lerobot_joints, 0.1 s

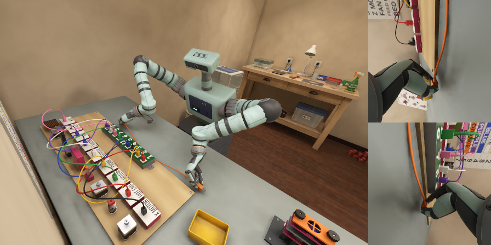R joints 140 52 -125 114 -149 105 -134, 589 -231 26, -1 -71 -71, 100 -6 4, 4, tips 13 27 104, 15 50 105, 5 37 55. L joints 140 75 -132 120 -162 89 -141, 599 344 25, 10 70 -70, -99 10 -5, 4, tips 12 -26 104, 13 -50 105, 6 -37 55. Torso joints 88. Base. Camera 1003 548 565, -67 -53 -51, -67 73 12
{"right_j1.pos": 140.2, "right_j2.pos": 51.9, "right_j3.pos": -124.8, "right_j4.pos": 113.7, "right_j5.pos": -149.1, "right_j6.pos": 104.9, "right_j7.pos": -134.2, "right_grip.pos": 5, "right_thumb_x.pos": 12.6, "right_thumb_y.pos": 27.1, "right_thumb_z.pos": 104.2, "right_index_x.pos": 14.7, "right_index_y.pos": 50.3, "right_index_z.pos": 105.3, "right_middle_x.pos": 5.5, "right_middle_y.pos": 36.7, "right_middle_z.pos": 55.3, "left_j1.pos": 140.1, "left_j2.pos": 74.5, "left_j3.pos": -131.9, "left_j4.pos": 120.2, "left_j5.pos": -161.8, "left_j6.pos": 89.2, "left_j7.pos": -140.7, "left_grip.pos": 5, "left_thumb_x.pos": 12.4, "left_thumb_y.pos": -26.5, "left_thumb_z.pos": 104.0, "left_index_x.pos": 13.1, "left_index_y.pos": -49.6, "left_index_z.pos": 105.4, "left_middle_x.pos": 5.6, "left_middle_y.pos": -36.8, "left_middle_z.pos": 55.2, "t1.pos": 87.9, "forward.pos": 0.0, "left.pos": 0.0, "turn_left.pos": 0.0}

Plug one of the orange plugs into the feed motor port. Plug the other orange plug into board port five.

{"right_j1.pos": 142.7, "right_j2.pos": 52.7, "right_j3.pos": -123.9, "right_j4.pos": 113.1, "right_j5.pos": -147.2, "right_j6.pos": 105.8, "right_j7.pos": -135.0, "right_grip.pos": 0, "right_thumb_x.pos": 13.8, "right_thumb_y.pos": 40.5, "right_thumb_z.pos": 99.4, "right_index_x.pos": 16.1, "right_index_y.pos": 36.3, "right_index_z.pos": 100.1, "right_middle_x.pos": 5.5, "right_middle_y.pos": 36.7, "right_middle_z.pos": 54.5, "left_j1.pos": 142.9, "left_j2.pos": 75.0, "left_j3.pos": -130.6, "left_j4.pos": 120.5, "left_j5.pos": -159.2, "left_j6.pos": 90.9, "left_j7.pos": -141.5, "left_grip.pos": 0, "left_thumb_x.pos": 14.3, "left_thumb_y.pos": -40.3, "left_thumb_z.pos": 99.4, "left_index_x.pos": 15.5, "left_index_y.pos": -35.5, "left_index_z.pos": 100.3, "left_middle_x.pos": 5.6, "left_middle_y.pos": -36.7, "left_middle_z.pos": 54.3, "t1.pos": 88.1, "forward.pos": 0.2, "left.pos": 0.0, "turn_left.pos": 0.0}
